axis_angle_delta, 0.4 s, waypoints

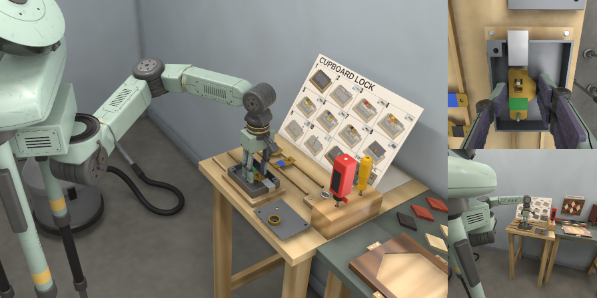R 701 79 50, 0 0 -100, -91 -42 0, 43. Base. Camera 464 -1026 932, 10 81 -58, 99 -12 0

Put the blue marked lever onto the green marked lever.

position: 0.1 0.1 2.1; rotation: -0.01 -0.03 1.00 0.5
